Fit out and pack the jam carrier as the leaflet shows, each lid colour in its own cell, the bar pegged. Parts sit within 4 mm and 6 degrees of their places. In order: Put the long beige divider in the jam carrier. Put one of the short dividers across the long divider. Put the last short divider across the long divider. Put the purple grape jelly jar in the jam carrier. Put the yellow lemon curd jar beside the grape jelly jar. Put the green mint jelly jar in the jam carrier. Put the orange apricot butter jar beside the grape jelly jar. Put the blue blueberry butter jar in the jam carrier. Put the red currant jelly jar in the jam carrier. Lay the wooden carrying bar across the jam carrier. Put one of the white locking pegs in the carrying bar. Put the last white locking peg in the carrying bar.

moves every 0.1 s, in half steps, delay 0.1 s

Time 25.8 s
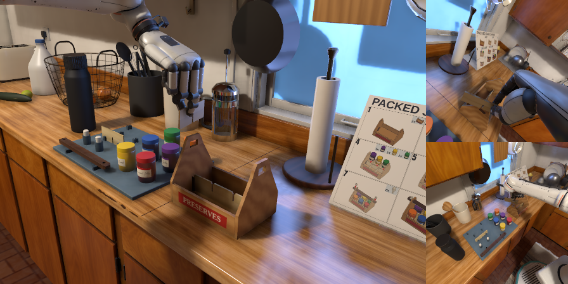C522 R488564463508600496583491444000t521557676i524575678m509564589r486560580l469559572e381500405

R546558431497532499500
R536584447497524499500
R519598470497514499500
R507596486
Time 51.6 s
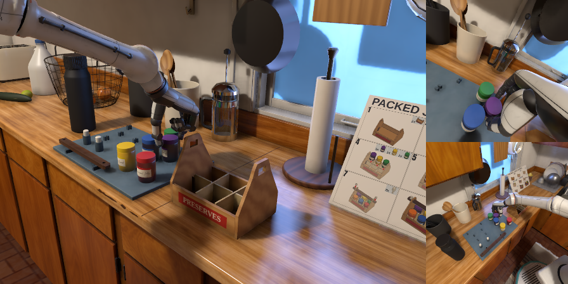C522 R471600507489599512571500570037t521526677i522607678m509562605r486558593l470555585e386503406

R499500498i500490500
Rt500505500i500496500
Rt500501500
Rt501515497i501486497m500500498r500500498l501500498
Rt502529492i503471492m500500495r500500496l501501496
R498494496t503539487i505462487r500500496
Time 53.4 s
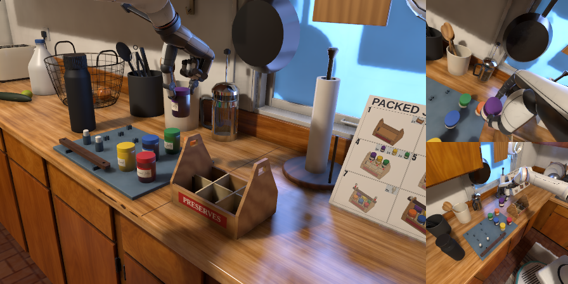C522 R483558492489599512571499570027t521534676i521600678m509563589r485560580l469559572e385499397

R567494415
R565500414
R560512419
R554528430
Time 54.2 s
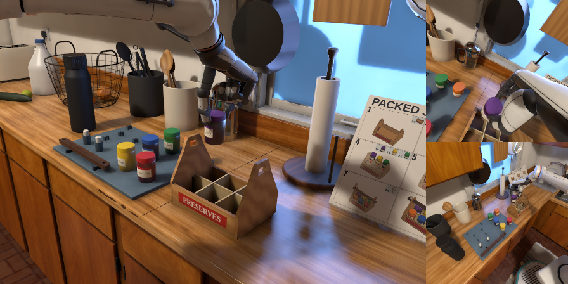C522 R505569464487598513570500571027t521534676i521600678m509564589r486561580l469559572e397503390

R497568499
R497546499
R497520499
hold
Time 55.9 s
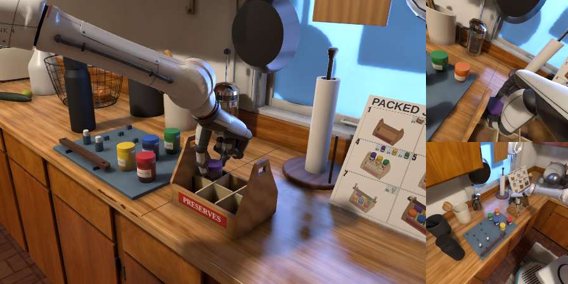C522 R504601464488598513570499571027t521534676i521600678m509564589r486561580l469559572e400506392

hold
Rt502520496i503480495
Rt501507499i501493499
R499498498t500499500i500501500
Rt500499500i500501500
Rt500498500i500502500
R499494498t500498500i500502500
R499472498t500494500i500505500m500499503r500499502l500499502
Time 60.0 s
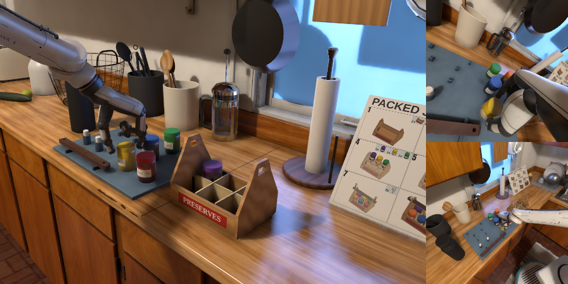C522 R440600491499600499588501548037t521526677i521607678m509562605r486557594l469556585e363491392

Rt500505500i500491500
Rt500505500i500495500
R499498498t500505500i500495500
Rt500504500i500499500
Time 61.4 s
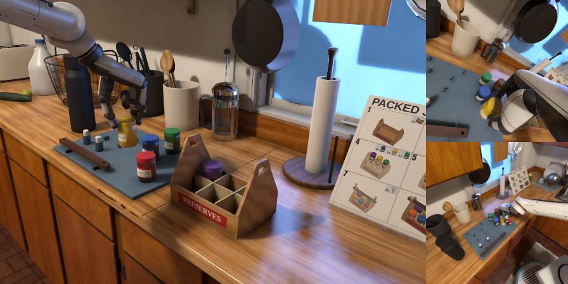C522 R443578489500600499587501550026t521533676i521600678m509561595r486558585l470557577e360489386

R568420466500492500500t502525493i503474493m500501497r499501496l500501497
R580438458500490500500t502525494m500501497
R589452454500490500500t502523494i504475494m500502498r500502498l500501498
R596468451500490500500m500502498
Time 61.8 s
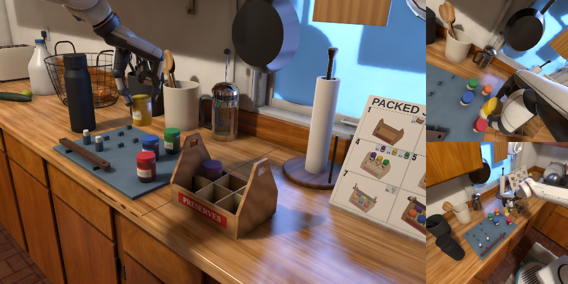C522 R457561482500600499584501555026t521533676i521600678m509562591r486559581l469559573e362489384

R597480448502490499500r500502499
R599490447502488499500
R597494448501488497500
R598500450501490497500
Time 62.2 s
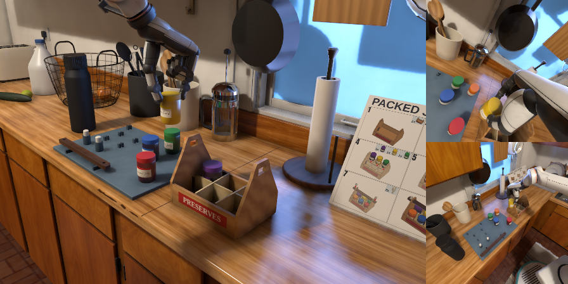C522 R479556472499600500578501562028t521533676i521600678m509564589r486560579l469560572e372492387

R598504450501490497500
R594518452499490498500
R588534452500490500500
R576556460502492499500
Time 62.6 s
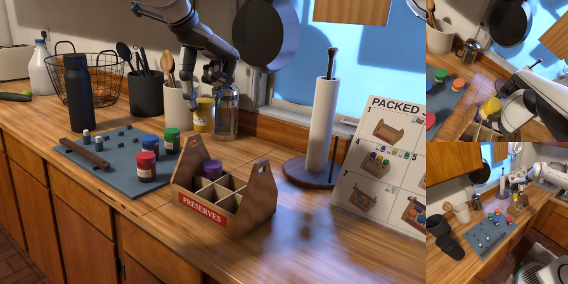C522 R500558461499600499573501569028t521533676i521600678m509564589r486561579l469560572e387498390

R565574465501494497500
R542586477501496497500
R525590487
R508574494501500497500
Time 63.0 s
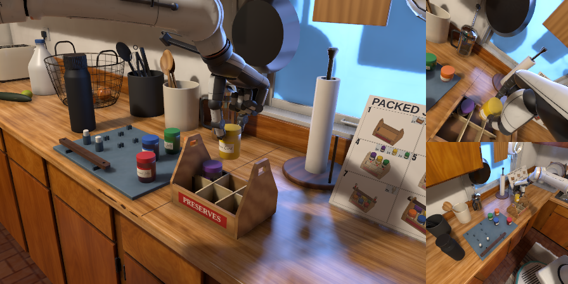C522 R514574454499600499569501573028t521533676i521600678m509564589r486561579l469560572e399505390

R501550497
R497522499
R496506500
hold
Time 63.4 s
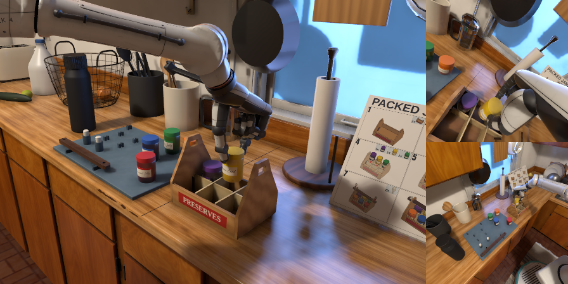C522 R516586453499600500569501573028t521533676i521600678m509564589r486561579l469560572e401506390

hold
hold
hold
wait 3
R500504500501498502500
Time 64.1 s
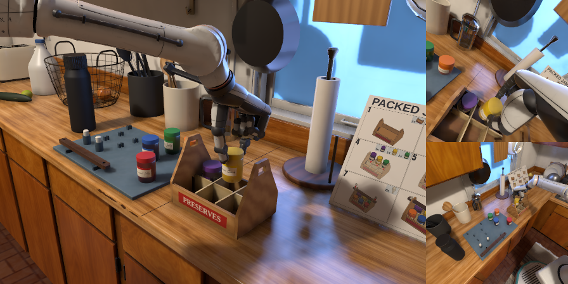C522 R516586453500600500569500573028t521533676i521600678m509564589r486561579l469560572e401506390

R500516500501496502500
R500534500
R499544498
R497546499
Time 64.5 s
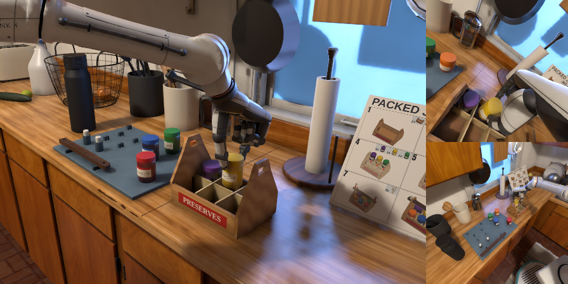C522 R516592453499600500567501574028t521533676i521600678m509564589r486561579l469560572e402507391

R497542499
R497532499
R499520498
R499508498
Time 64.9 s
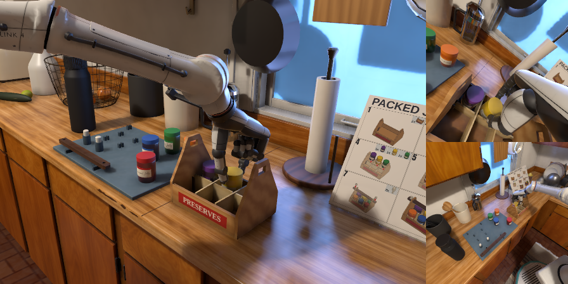C522 R516601453499600500567501574028t521533676i521600678m509564589r486561579l469560572e404509391

hold
Rt501525494
hold
Rt501519496i503481496
Rt501506499i501493499
R499498498t500499500i500501500
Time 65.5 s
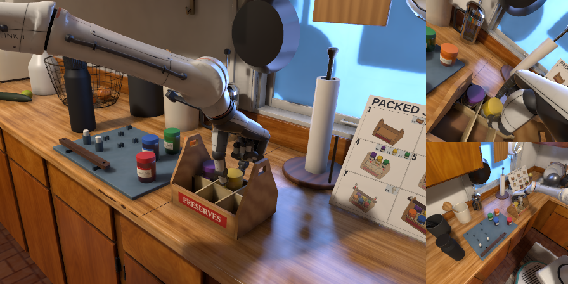C522 R516601453499600500567501574028t521533676i522600678m509564589r486561579l469560572e404509391

Rt500499500
R497498499t500499500i500502500
Rt500498500i500502500
R497492499t500495500i500505500m500499503r500499502l500499502
R499470498t500495500i500505500m500499508r500496504
R497442499i500503500m500499508r500498508l501497507
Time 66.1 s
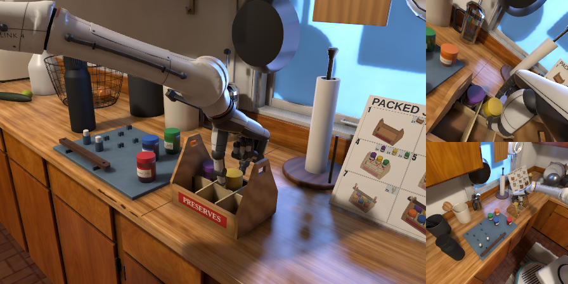C522 R516601453499600500567501574035t521528676i521605678m509563590r486560581l469559573e404509391

R493414505499500498500t500499500m500500509r500499506l501498504
R487400515498498496500m500500508r500500504l501498508
R475400533496498495500m500499507r500500503
R463410549492500492500r500500503l501499505
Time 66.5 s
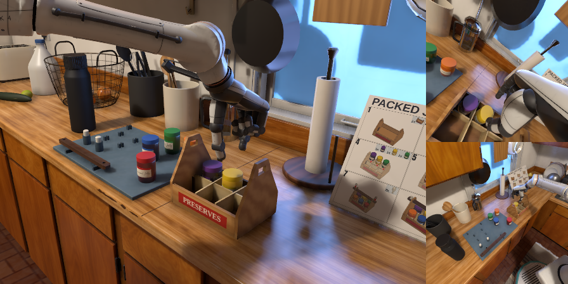C522 R515582456501600500567500574038t521526676i521607678m509563602r486558588l469556581e400506391

R448432571489500490500r500500503
R440456581488498488500m500500501r500500503l500500502
R435478590487496486500r500500503l500500501
R433490591487498486500
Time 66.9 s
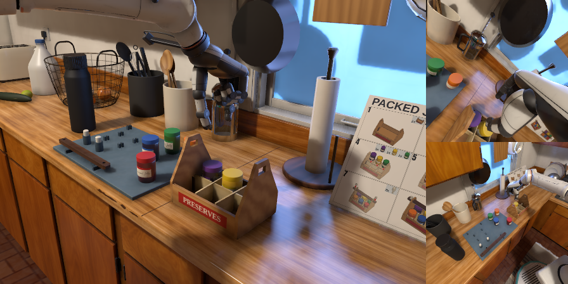C522 R504569471509599492567500575037t521526676i521607678m509562605r486557592l470555584e392502395

R433498595487498486500
R434498593487498486500
R433500591487498486500
R431500592486496484500
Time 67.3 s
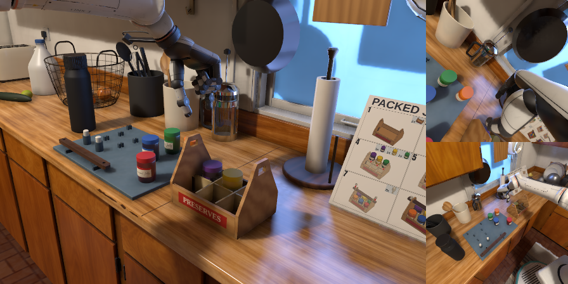C522 R491569491519596482566501575037t521526676i521607678m509562605r486557593l470555585e385501403

R433500591488496483500
R433504591489498485500
R438520587489498485500
R443540580490498487500
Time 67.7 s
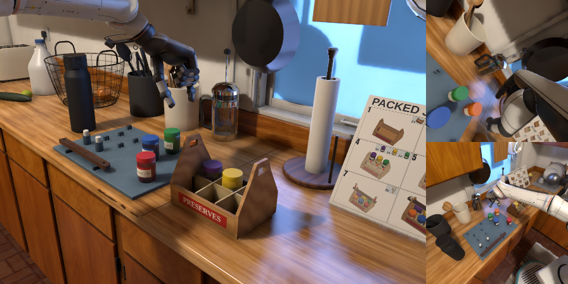C522 R477570512531591473565501576037t521526676i521607678m509562605r486557593l470555585e381504414

R456564559491498491500
R469580538495498493500
R486572517498498496500
R495550504
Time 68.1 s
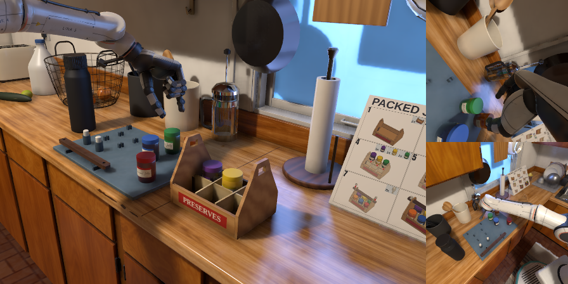C522 R469584523537587468564501577037t521526676i521607678m509562605r486557593l470555585e379511424

R498522496
R498506496
hold
hold
hold
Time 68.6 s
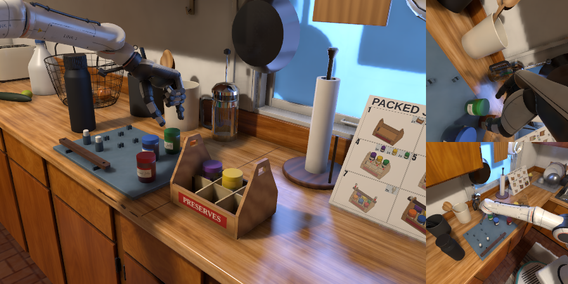C522 R469589524537587468564501577037t521526676i521607678m509562605r486557593l470555585e379512426

hold
R500498496
R501498493
hold
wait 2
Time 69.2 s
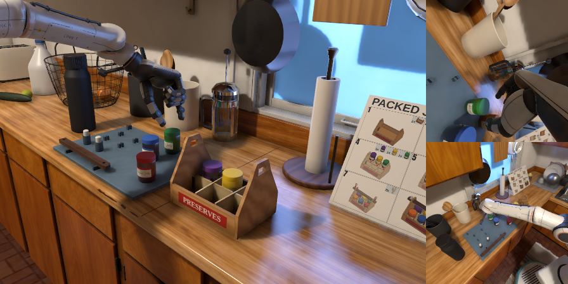C522 R469589523537587469564501577037t521526676i521607678m509562605r486557593l470555585e379512425

R499522498500498500500
R501546497500496500500
R501554497
R499540498
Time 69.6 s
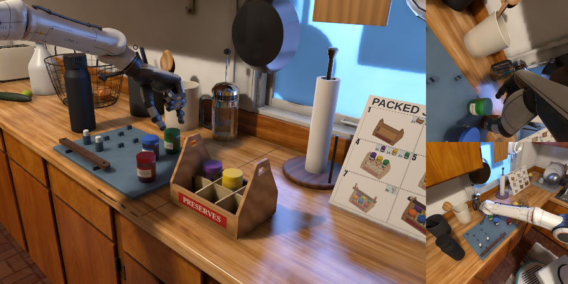C522 R470594523537587469563501578037t521526676i521607678m509562605r486557593l470555585e380513426

R497520497
R498506496
hold
hold
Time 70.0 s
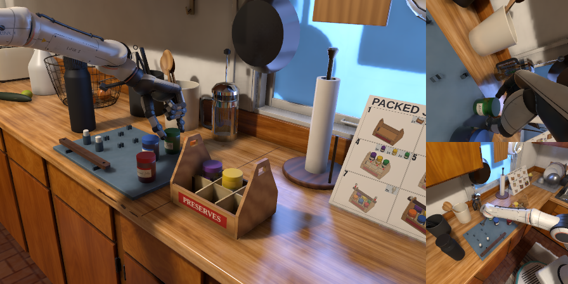C522 R470600523538587469562501578037t521526676i521607678m509562605r486557593l470555585e380514427

Rt500503500i500497500
R499500498t500505500i500494500
Rt500505500
Rt500505500i500494500
Rt500504500i500495500
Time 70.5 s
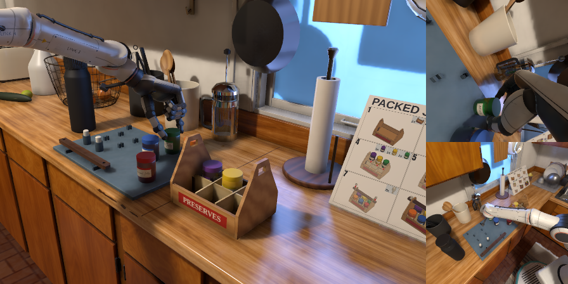C522 R470601524537587469562501578031t521530677i522602678m509562605r486557593l470555585e380514427

Rt501506499i501493499
Rt502521495i503479494m500500496r500500497l501501497
R500492496t503534490i505466489m500499495r500500496l501501496
R500470496t503535490i504466489r500500496
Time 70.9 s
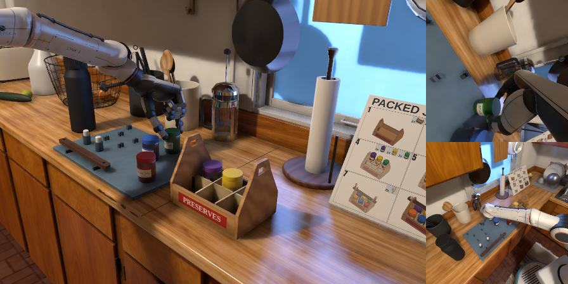C522 R470601524537587469562501578027t522532676i522599678m509562603r486558592l470556583e380514427

R500440496t503537489i504465488m500500495r499500496l501501496
R502412490m500500495r499500496
R508398483500498500500t503534490i505466489r500501496l501501497
R517396470t502532491i504469490m500500496r500501496l500501497
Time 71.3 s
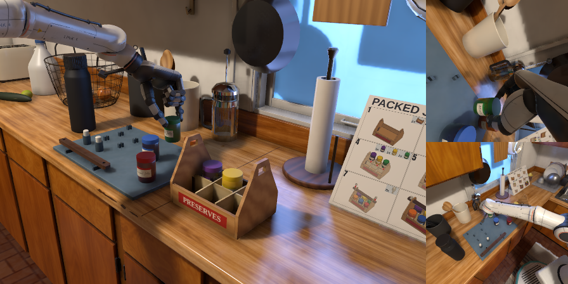C522 R470587522538587469562501578026t522533676i522599678m509561597r486557586l470557578e379511425

R527402457500498500500t502530492i504471491m500500496r500501496l500500497
R539414441500498500500t502528493i504472492m500500496r500501496l500501497
R548430431500496500500t502527493i504474493m500501497l500501497
R557450420500496500500t502526493m500502498r499502498
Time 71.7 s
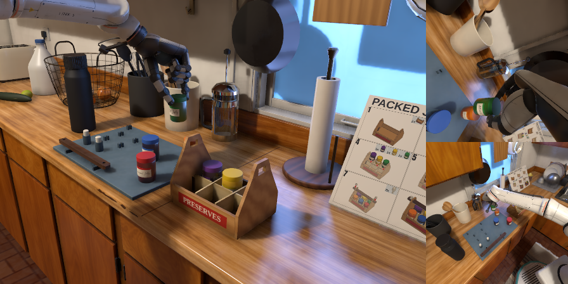C522 R477568513539587470560500580026t522533676i522599678m509561592r486559582l469558575e379506417

R559466415500496500500t502525494i503475493m500502498r499502498l500501498
R561480410500496500500m500502498
R561488410500496500500
R562494409500496500500
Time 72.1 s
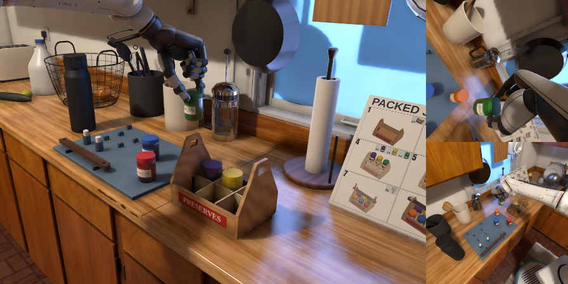C522 R490562495540587472557500582028t522532676i522599678m509564589r486560580l469560572e380501407

R562496409500496500500
R562496409500496500500
R561496410500496500500
R562496409500496500500
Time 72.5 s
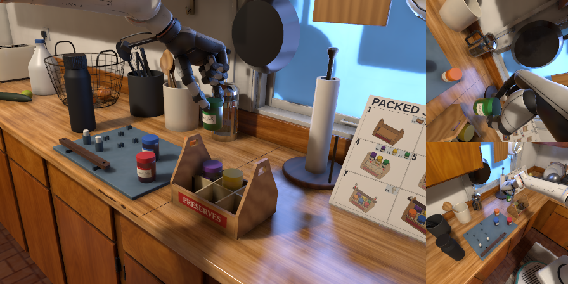C522 R504562475541587473554501584028t522532676i522599678m509564589r486560580l469560572e382498399

R562498409500496500500
R562506409500496500500
R560518412500496500500
R553538422500496500500
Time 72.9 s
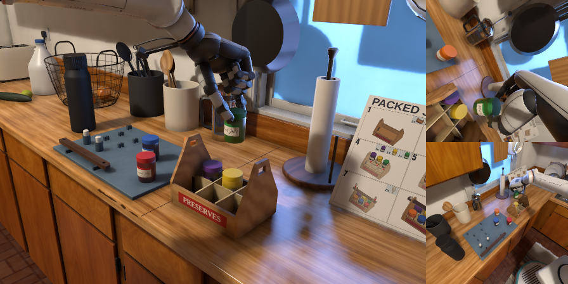C522 R518563456541588475551501586028t522532676i522599678m509564589r486560580l469560572e387498393

R546560431499496498500
R533578450
R519580470
R507570486
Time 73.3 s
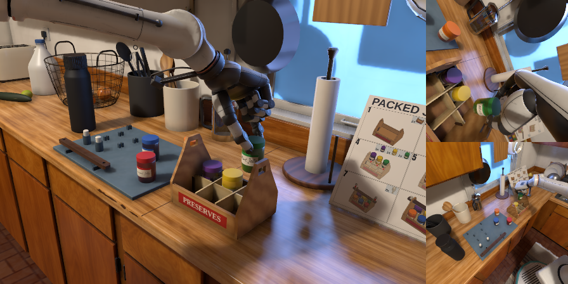C522 R527577443542588476549501587028t522532676i522599678m509564589r486560580l469560572e392500389

R500548496
R497522499
hold
R497496499
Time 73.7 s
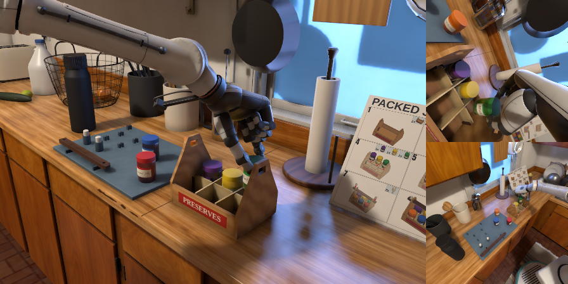C522 R528587442542587475549501587028t522532676i522599678m509564589r486560580l469560572e395502390

R497496499500498500500
Rt502526493
hold
R497498499
Rt503527493i503473493
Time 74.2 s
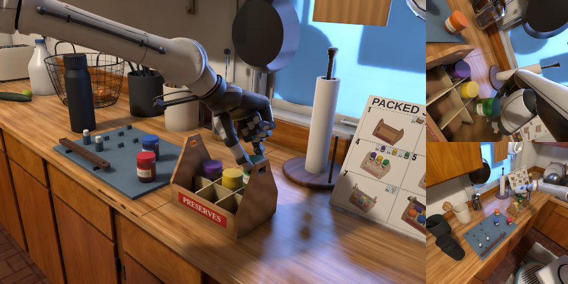C522 R528587442542587476548501587028t522533676i522599678m509564589r486560580l469560572e395502390

R499500498503500501500t503528493i503472492
R503508497503502503500
R505522496
R503538497t502527493i503473493
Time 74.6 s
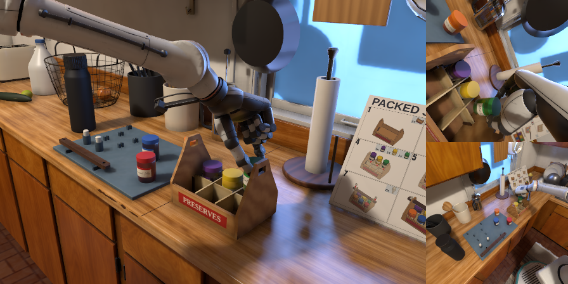C522 R528589442541588477549500587028t522533676i522599678m509564589r486560580l469560572e396502390

R499546498
R499546498500500500500t502526493i504474493
R499536498t502525494i504475493
R497526499t501524495i503476494
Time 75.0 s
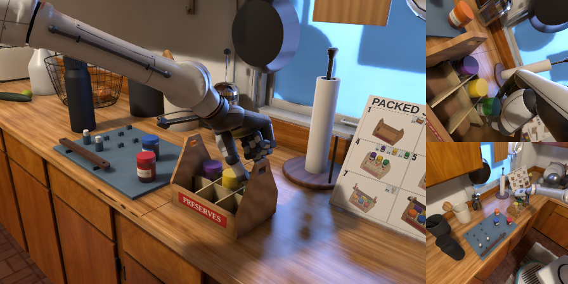C522 R529599442541588477549500587028t522533676i522599678m509564589r486560580l469560572e399504391

R497516499
hold
Rt502523494i503477494
Rt502522495i503478495
Rt502521495i503479495
Rt501511498i502489498
